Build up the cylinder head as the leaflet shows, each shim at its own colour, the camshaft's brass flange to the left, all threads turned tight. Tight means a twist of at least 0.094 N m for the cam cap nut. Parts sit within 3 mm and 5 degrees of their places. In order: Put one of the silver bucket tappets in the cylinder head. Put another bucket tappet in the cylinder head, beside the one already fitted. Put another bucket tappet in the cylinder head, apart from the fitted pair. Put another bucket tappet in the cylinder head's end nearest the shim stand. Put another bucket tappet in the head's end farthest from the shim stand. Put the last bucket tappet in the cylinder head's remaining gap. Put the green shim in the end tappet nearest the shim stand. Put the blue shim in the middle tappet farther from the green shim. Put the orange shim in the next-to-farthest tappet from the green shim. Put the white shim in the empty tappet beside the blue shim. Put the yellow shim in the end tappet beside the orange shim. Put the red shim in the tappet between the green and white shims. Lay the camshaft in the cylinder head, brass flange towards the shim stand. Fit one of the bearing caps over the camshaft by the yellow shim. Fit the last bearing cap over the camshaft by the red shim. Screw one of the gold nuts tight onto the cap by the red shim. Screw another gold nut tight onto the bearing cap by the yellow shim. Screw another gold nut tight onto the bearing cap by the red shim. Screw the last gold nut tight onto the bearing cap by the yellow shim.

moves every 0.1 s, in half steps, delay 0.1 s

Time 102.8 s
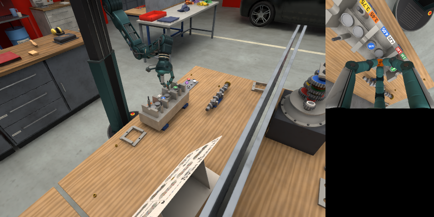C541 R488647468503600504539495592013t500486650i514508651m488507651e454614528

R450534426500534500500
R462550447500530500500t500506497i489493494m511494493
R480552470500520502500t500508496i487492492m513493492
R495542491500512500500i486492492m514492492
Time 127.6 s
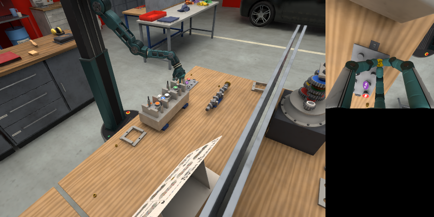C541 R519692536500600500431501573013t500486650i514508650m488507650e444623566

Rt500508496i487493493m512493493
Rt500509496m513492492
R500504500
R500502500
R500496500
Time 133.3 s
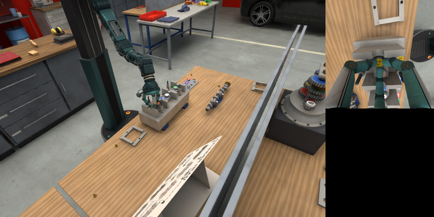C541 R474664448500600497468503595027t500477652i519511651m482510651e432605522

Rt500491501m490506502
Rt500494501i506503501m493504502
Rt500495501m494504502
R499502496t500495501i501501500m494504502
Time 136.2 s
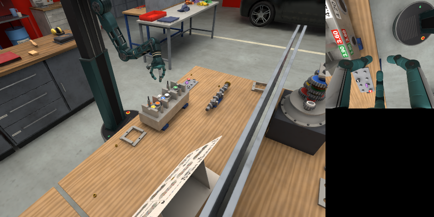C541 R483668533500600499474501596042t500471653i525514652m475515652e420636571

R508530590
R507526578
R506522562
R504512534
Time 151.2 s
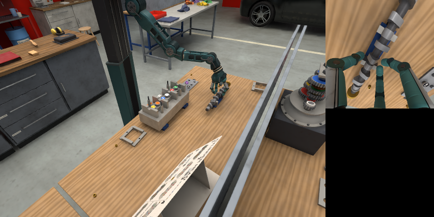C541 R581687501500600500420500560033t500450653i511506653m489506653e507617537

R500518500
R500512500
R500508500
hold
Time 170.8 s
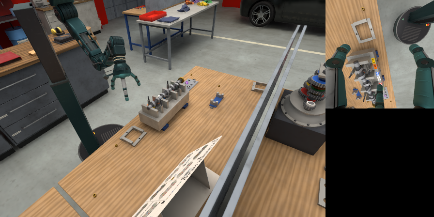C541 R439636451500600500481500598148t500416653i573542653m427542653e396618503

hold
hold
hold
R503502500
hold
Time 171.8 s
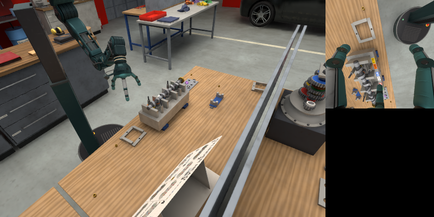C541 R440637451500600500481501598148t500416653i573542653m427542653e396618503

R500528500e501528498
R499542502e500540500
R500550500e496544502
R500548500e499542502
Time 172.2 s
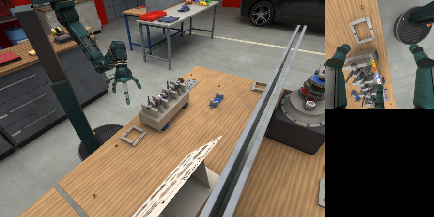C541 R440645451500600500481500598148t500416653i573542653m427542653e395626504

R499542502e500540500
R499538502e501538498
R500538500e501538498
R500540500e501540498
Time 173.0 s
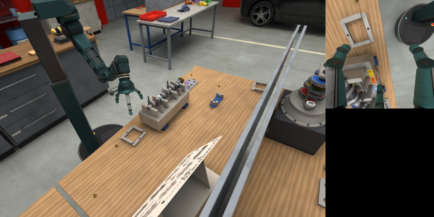C541 R440663451500600500481500598148t500416653i573542653m427542653e395643504

R499526502e504532495
Re504516495
R500502500
hold
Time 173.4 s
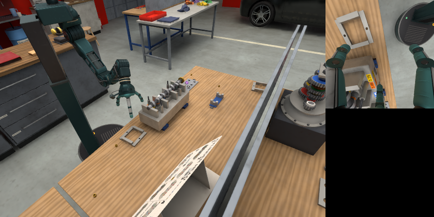C541 R440666451500600500481500598148t500416653i573542653m427542653e396648503

hold
hold
R500482497500502500500
R501462490500504500500
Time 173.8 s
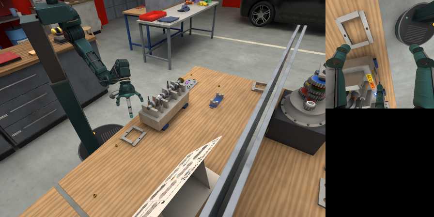C541 R440665451500600500481500598148t500416653i573542653m427542653e396647503

R502446473500508500500
R504442456502508501500
R507448432502510501500
R508464414500510500500
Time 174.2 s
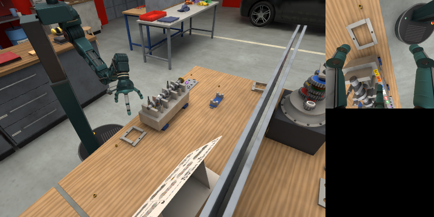C541 R441654441499600500487500599148t500416653i573542653m427542653e401637494

R508500412498510499500
R506536420498510499500
R506568441498512499500
R505590464498512499500
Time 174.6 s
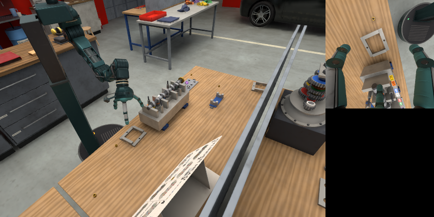C541 R442659424500600501496499600148t500416653i573542653m427542653e401629486

R503600479498510499500
R501602487498510499500
R500594494498510499500
R500580497497508500500
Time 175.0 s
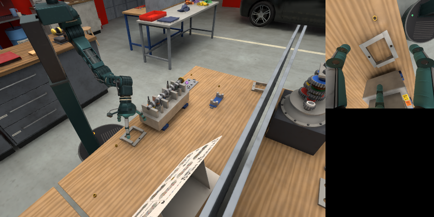C541 R442680421500600501503499600148t500416653i573542653m427542653e400631487

R502558501
R502540501500502500500
R502522501
R500506500
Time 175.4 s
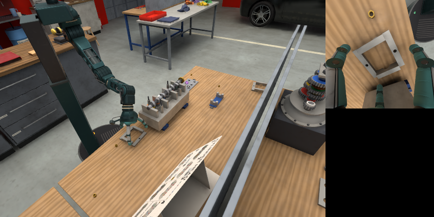C541 R443690421500600501506500600148t500416653i573542653m427542653e400631487

hold
hold
R500512500t500505500i495497500m504497500
R500524500
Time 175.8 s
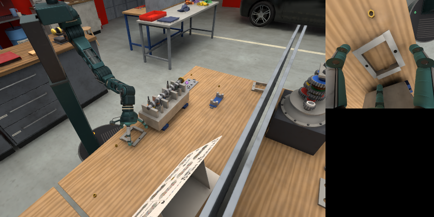C541 R443691421500600500506500600148t500417653i572541653m428542653e400632487

R500528500
R500524500t500503500i497498500m503498500
R500518500i496498500m504498500
R500512500t500503500i496498500
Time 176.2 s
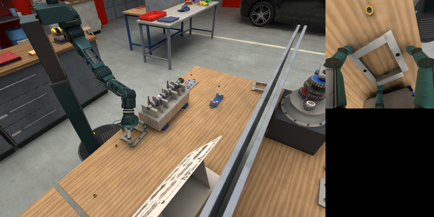C541 R443696421500600500506500600137t500423653i566538653m434538653e400631487

Rt500503499i497498499m503498499
Ri497498500m503498500
Rt500498500i496498500m499500500
Ri496497500
Ri496498500
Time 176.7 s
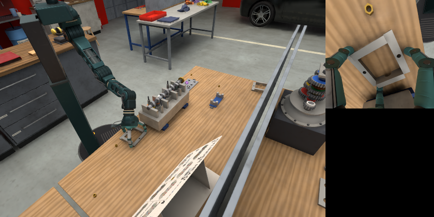C541 R443697421500600500506500600132t500422653i559534652m434538653e400631487

Ri496498500
Ri496498500
Ri496498500
Rt500505501m503498501
Rt500511501i491495501m511494502
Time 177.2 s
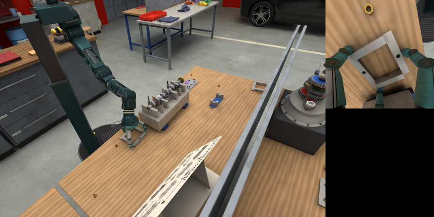C541 R443697421500600500506500600129t500422653i556532652m434538653e400631487

Rt500516502i484491501m518490503
Rt500516501i482490500m520489502
R500500500
Rt500514502
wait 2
R500478500
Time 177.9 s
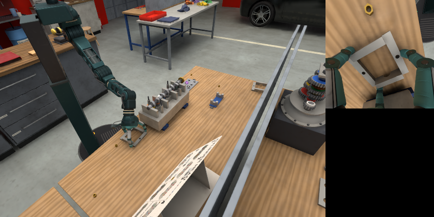C541 R442697421500600501506499600123t500426653i553531653m436537653e400631487

R500454500
R502428501
R502410504500502500500
R506396505
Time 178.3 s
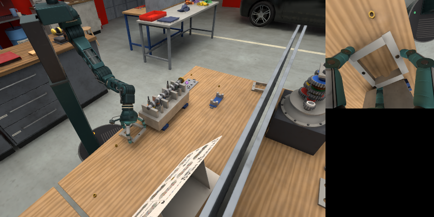C541 R443683421500600500506500600123t500426653i553531653m436537653e400632488

R511392509500502500500
R515390513500502500500
R520392520500502500500
R530396529500502500500
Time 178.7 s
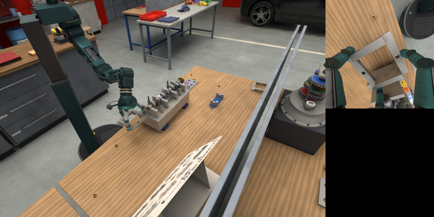C541 R446659424500600500508500600123t500426653i553531653m436537653e404625486

R542408540502502501500
R557430553502504501500t500515502i483492500
R570456566i483492500
R577480576500502500500i483492500
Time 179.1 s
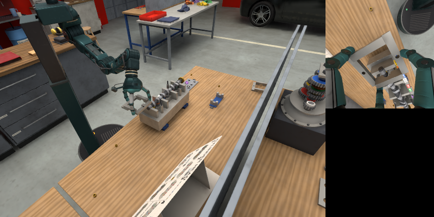C541 R460643437500600500510500599123t500426653i553531653m436537653e414615490

R580498575i483492499m520490502
R573510569500502500500i483492499m520490502
R559518557i483492499m520490502
R538526536i484493500m520490503
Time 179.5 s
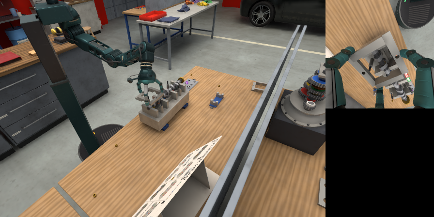C541 R475646451500600500511500599122t500426653i553531653m436537653e422610499

R518532516i484493500m520490503
R505522504i484493500m520490502
Ri484493500m520490502
Ri484493500m520490502
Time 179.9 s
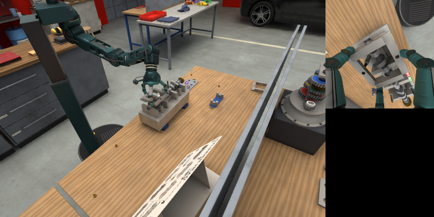C541 R476650452500600500511500599122t500426653i553531653m436537653e423611501

Ri483493499m520490502
Ri483493499m520490502
Ri483493499m520490502
R501498498500502500500i484493500m520490502
R504500495502502501500i484494500m520490502
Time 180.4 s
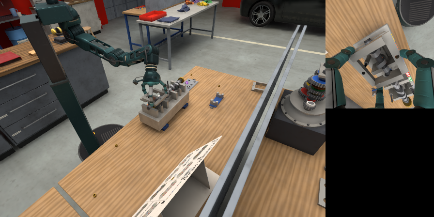C541 R476650452500600500512500599122t500426653i553530653m436537653e423611501

R504500495502502501500i484494500m520490502
R501502498i483494499m520490502
R500504500i483494499m520490502
R499508502i483494499m520490502
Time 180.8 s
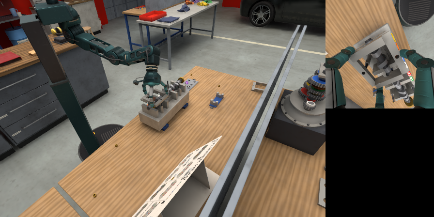C541 R477651451499600501513499599122t500426653i553530653m436537653e423609500

R499510502i483494500m520490502
R500510500i484494500m520490502
R500510500i483494500m520490502
R500510500i483494499m520490502
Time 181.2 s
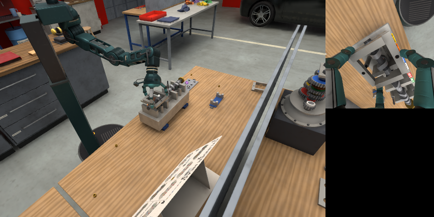C541 R477653451499600501513499599122t500426653i553530653m436537653e423610500

R500510500i483494499m520490502
R500510500i483495499m520490502
R500510500i483495499m520490502
R500512500i483495500m520490502
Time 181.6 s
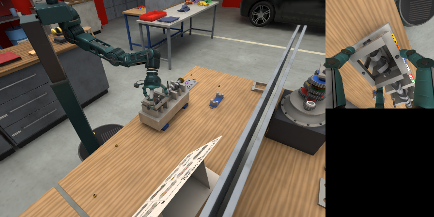C541 R477656451499600501513499599122t500426653i553530653m436537653e423611500

R500512500i483495500m520490502
R500510500i483495500m520490502
R500506500i483495500m520490502
Rt499515502i483495499m520490502
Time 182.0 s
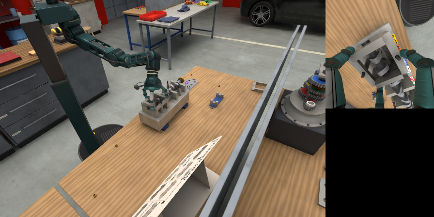C541 R477658451499600501513499599122t500426653i553530653m436537653e423611501

Rt499515502i483495499m520490502
Rt499515502i483495499m520490502
Rt499515502i483495500m520490502
Rt500508502i491498501m510495502
Rt500499500i500500501m500500501
Ri501500500m499500500
Rt500499500i501501500m499501500
Rt500498500i502501500m499501500
Rt500497500i502501500m498501500
Rt500493500i511506500m494504500
Rt500495500i515509500
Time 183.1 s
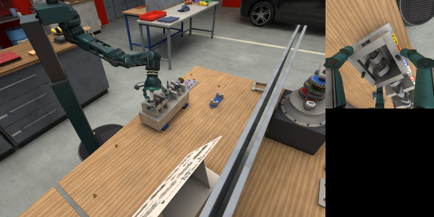C541 R477658451499600501513499599131t500422653i556532653m433539653e423611500

Rt500498500i512507499
hold
Rm501499499
Rm502499500
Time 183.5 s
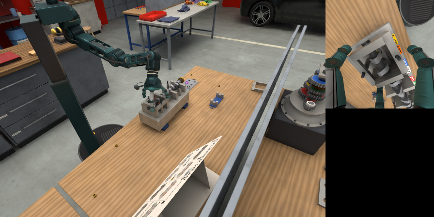C541 R477658451499600501513499599147t500418653i570540653m429541653e423611500

R499496502
R499490502
R500482500
R500476500
R500470500
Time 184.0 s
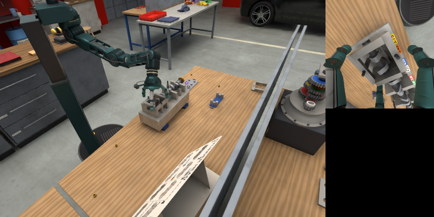C541 R477655451499600501513499599146t500418653i570540653m429541653e423610500

R500468500
R500474500
R499486502
hold
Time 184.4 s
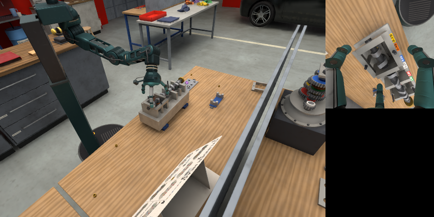C541 R477650451499600501513499599146t500418653i570540653m429541653e424608500

hold
R500502500
R492496506t500506500i495497500m504498500
R474488517t500511500i490494500m509495500
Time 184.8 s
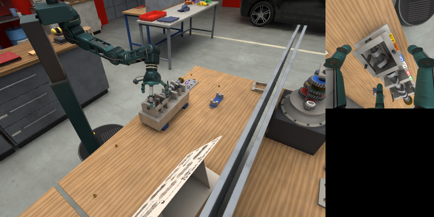C541 R476649452499600501513499599143t500420653i569540653m430540653e423609500

R459480528t500511500i490494500m509495500
R450476536498500499500t500508500i490494500m509495500
R458480530t500505500i490494500m509495500
R478492516t500505500i490494500m509495500
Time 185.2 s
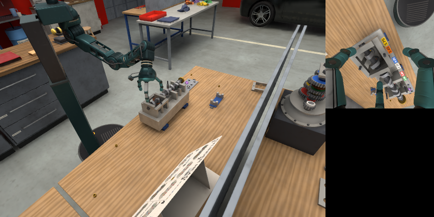C541 R468645458501600500513500599119t500432653i557533653m441534653e419622503

Rt500506500i490494500m509495500
Rt500507500i490494500m509495500
Rt500508500i490494500m509495500
Rt500508500i490494500m509495500
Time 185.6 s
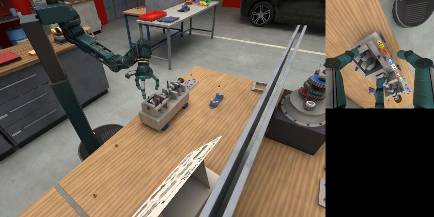C541 R466645458500600500513500599095t500439653i545526653m452528653e419622503

R499498502t500509500i490494500m510494500 B501500499
Rt500508500i489494500m510494500 B508500493
Rt500509500i489494500m511494500 B520500483
Rt500512500i489494500m511494500 B533499471
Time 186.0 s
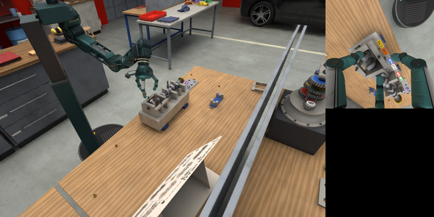C541 R467644458501600500514500599070t500450653i532519653m463521653e422622504

R509504502t500512500i489494500m512493500 B545498460
Rt500512499i489494499m512493499 B554498453
Rt500513499i489493499m512493499 B560497450
Rt500513500i490494500m512493500 B562497448
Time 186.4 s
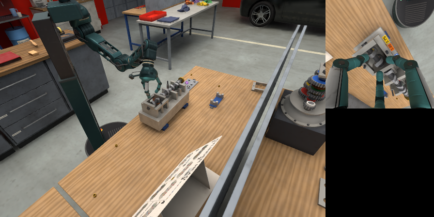C541 R476645452500600500526500597039t500465652i519511652m477513653e437622502

Rt500511500i496498500m510494500 B561497448
R498500499t500511500i496498500m505497500 B558497452
Rt500512500m504498499 B551498457
Rt500501499i496498498m504498498 B541498466
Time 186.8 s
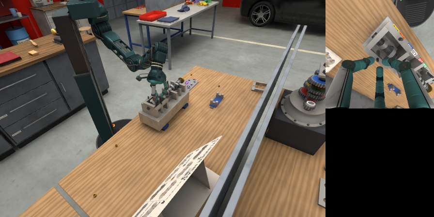C541 R485645443500600500540500592016t500480652i512507653m487507653e454622499

Rt500504497i490495495m510494495 B529499475
R494498500t500504500i500500501m501500500 B516499487
Rt500505500i497498499m503498499 B507499496
R495496502t500508497i492496495m507496495 B507499496
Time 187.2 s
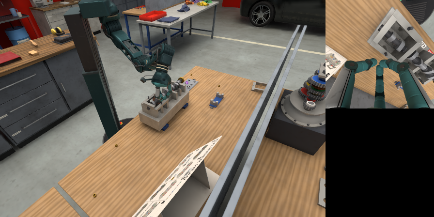C541 R489645439500600500546500589005t500486651i508505651m492505651e460622497

Rt500501501i502501501m497502501 B516499490
Rt500501500i499499500m501499500 B526499483
Rt500497502i504502502m496502502 B535499478
R509504499t500499501 B543499474
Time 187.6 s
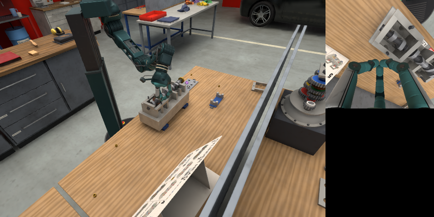C541 R493644436501600500551500586003t500489651i508505651m492505651e467622496

B550498469
B556498464
B561498461
B565497458
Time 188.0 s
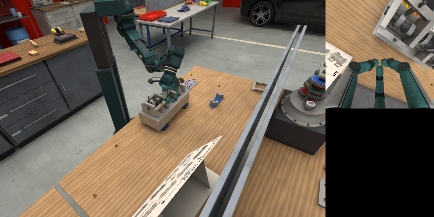C541 R503644429501600500560500580008t500488652i510506652m489506652e485622491

B567497455
R500502498 B569497455
B569497455
B567497455
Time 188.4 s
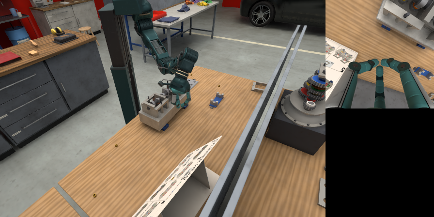C541 R514645419500600500569500572008t500488652i510506652m489506652e505622482

B565497457
B562497460
B557497463
B551498467
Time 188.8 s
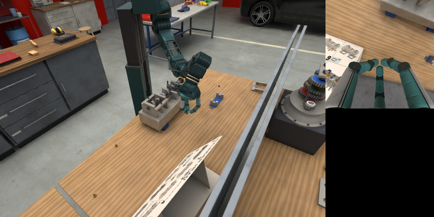C541 R523645408500600500578500563008t500488652i510506652m489506652e522622471

R498498500 B543498473
B536499478
R496498502 B527499484
R498498502 B518499490
